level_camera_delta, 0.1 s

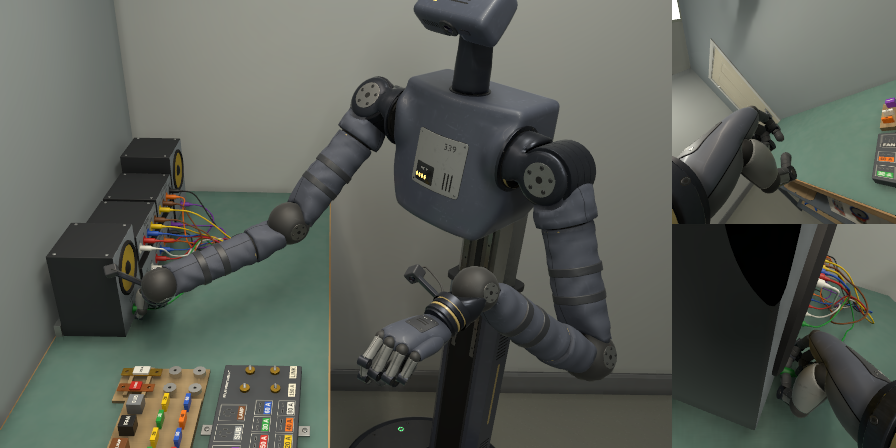R -441 915 1215, -42 90 8, 1 -8 100, 0, tips 14 37 104, 18 58 108, 6 45 63, -10 43 56, -22 42 51. L 70 665 710, -44 82 -37, 62 58 53, 9, tips 18 -30 106, 18 -65 108, 7 -43 74, -10 -40 66, -21 -39 59. Base. Camera 929, 1 48 88, 100 -2 0

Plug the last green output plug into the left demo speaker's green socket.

R502501501500500500500t501503499i501496498m500500500r500500500l501500501 L496501500500500500500t500500500i500500500m500500500r500500499l500500500 B500500500
